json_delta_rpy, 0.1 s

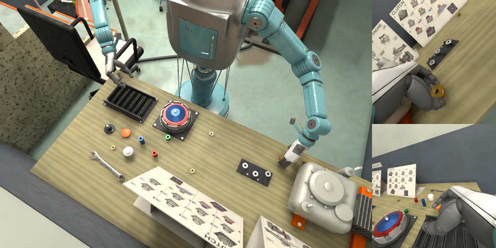R 477 -194 176, 0 79 -62, 100 0 0, 28, tips 15 17 124, 15 76 125, 6 43 74. L 432 598 15, 0 0 -100, -99 13 0, 30, tips 15 -17 124, 24 -62 125, 6 -61 125. Base. Camera 897 343 977, -39 -21 -90, -47 88 -1

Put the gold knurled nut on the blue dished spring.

{"left": {"position": {"x": 0.3, "y": -0.1, "z": 6.1}, "grip": 0.15}}
